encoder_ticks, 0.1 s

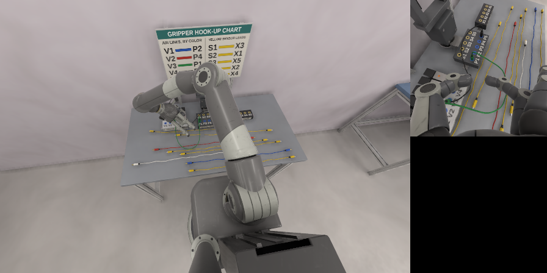R joints -5 66 49 85 140 -115 98, 608 183 1021, 15 -67 -73, -96 -27 5, 24, tips 0 -25 158, 30 125 157, 0 23 160, -30 125 157. Torso joints 909. Base. Camera 7 147 1763, 51 -8 -86, -15 -99 0
1993,2804,2606,3012,3640,740,3160,24,0,-25,158,30,125,157,0,23,160,-30,125,157,909,0,0,2048

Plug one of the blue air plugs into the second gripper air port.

2067,2773,2612,3115,3619,772,3171,24,0,-25,158,30,125,157,0,23,160,-30,125,157,910,0,0,2048
